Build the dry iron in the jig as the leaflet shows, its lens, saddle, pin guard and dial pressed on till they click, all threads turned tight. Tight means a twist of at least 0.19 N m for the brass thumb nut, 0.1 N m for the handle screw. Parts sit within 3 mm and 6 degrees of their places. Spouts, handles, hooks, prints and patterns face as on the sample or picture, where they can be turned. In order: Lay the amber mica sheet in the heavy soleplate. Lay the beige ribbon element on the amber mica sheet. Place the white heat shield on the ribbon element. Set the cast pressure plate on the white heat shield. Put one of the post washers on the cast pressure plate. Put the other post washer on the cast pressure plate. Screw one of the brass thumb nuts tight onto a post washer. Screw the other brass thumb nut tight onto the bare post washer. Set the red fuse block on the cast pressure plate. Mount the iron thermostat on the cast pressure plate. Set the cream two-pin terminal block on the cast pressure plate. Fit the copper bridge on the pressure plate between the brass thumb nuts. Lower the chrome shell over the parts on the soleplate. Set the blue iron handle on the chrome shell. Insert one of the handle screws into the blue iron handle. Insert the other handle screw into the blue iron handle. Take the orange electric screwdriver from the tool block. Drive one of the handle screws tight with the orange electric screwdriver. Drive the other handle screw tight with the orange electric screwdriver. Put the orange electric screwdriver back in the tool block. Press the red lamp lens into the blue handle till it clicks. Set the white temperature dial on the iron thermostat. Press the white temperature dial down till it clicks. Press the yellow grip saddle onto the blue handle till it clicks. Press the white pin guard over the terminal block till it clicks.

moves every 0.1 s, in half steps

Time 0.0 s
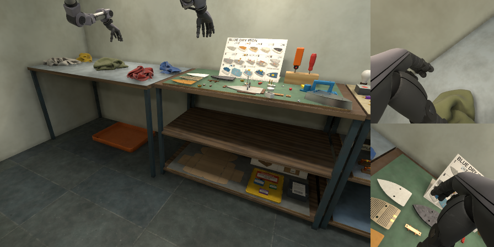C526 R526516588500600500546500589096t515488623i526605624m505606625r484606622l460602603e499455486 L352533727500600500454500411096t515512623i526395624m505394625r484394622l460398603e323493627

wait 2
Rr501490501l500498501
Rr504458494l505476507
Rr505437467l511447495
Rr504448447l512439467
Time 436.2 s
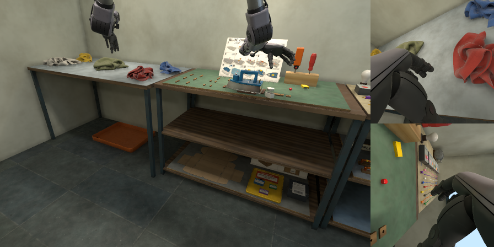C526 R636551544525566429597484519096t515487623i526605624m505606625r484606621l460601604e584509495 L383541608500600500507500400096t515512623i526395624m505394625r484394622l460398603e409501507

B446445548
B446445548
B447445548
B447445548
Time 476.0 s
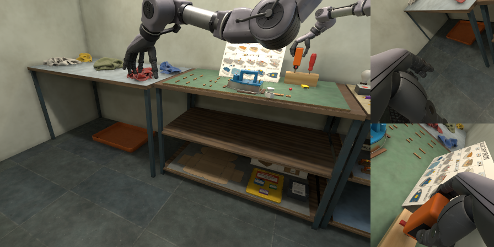C526 R682543594500600501411500545043t518518625i523575626m505576626r488565622l468567609e724474510 L466541438500600500570500428096t515512623i526395624m505394625r484394622l460398603e551501378

Rt498493499i501507499m500507499r499514500l497514500
Rt498497500i500503500m500503500r499511500
hold
R500498500m500499500
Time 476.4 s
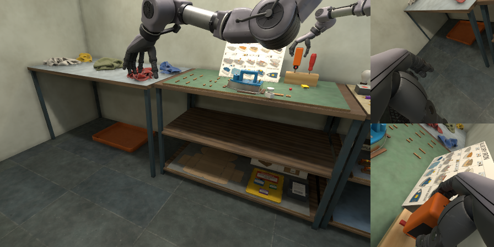C526 R682543594500600501411500545057t516511624i524583625m505583626r486581622l465582609e724474510 L466541438500600500570500428096t515512623i526395624m505394625r484394622l460398603e551501378

R500490500
R499476502
R501456502
R500442500
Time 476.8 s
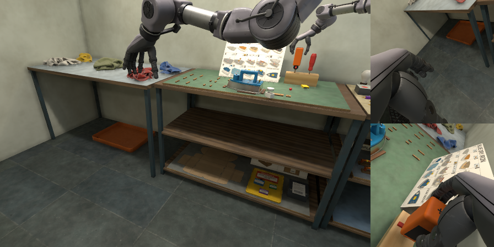C526 R682538595500600501411500545056t515511624i524582625m505582625r486583622l465582609e727470510 L466541438500600500570500428096t515512623i526395624m505394625r484394622l460398603e551501378

R500436500
R500438500
R500446500
R500458500
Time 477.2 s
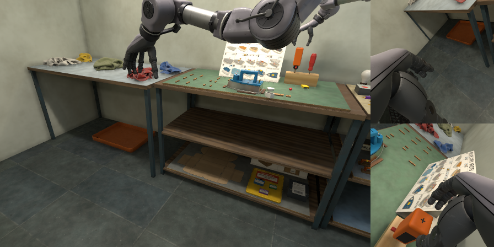C526 R682526595500600501411500545056t515511624i524582625m505582625r486583622l465582609e733458512 L466541438500600500570500428096t515512623i526395624m505394625r484394622l460398603e551501378

R500472500
R500484500
R500492500
hold
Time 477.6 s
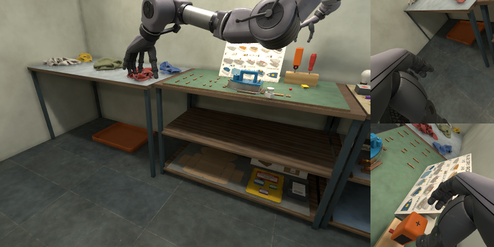C526 R682521595500600501411500545056t515511624i524582625m505582625r486583622l465582609e735452513 L466541438500600500570500428096t515512623i526395624m505394625r484394622l460398603e551501378

hold
R500500500
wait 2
Ri500501500m500499500
Rt500495501i501507501m500488495r501494498l500499501
Rt500487501i502515501m500470479r502473488l503484499
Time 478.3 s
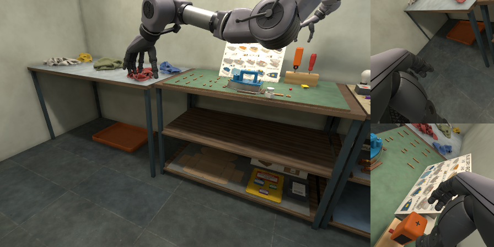C526 R682521595500600501411500545058t515508625i524587626m505575623r486579621l465582609e735452513 L466541438500600500570500428096t515512623i526395624m505394625r484394622l460398603e551501378

Rt500480499i502519499m500465461r503462468l508461484
Rt500482498i501515498m500475460r502466455l508457461
Rm500490474r501484458l505474454
Rr500496476
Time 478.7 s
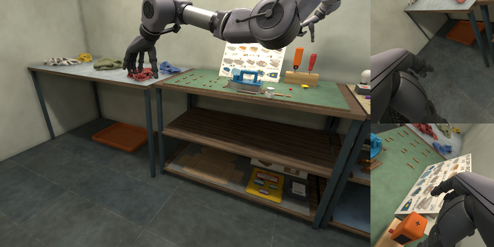C526 R682521595500600501411500545070t515489623i526604625m505544581r489540576l473536574e735452513 L466541438500600500570500428096t515512623i526395624m505394625r484394622l460398603e551501378

Rm500499494r500500491l500500489
Rm500500495r500500497l500501496
hold
hold
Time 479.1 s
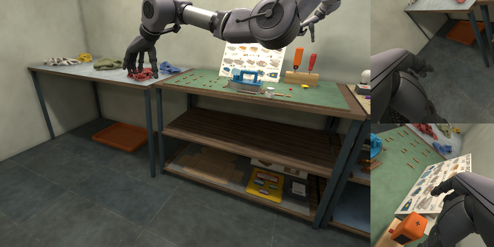C526 R682521595500600501411500545071t515488623i526605625m505543574r489540566l473538560e735452513 L466541438500600500570500428096t515512623i526395624m505394625r484394622l460398603e551501378

B502502499
B506507496
B512514492
B518522488
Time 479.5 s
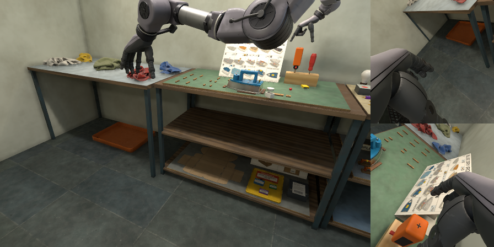C526 R680521594500600501411500546071t515488623i526605625m505543574r489540566l473538560e732452512 L461541440500600500569500427096t515512623i526395624m505394625r484394622l460398603e547501379

B524530485
R498500499 B531537481
B535541478
B539545475
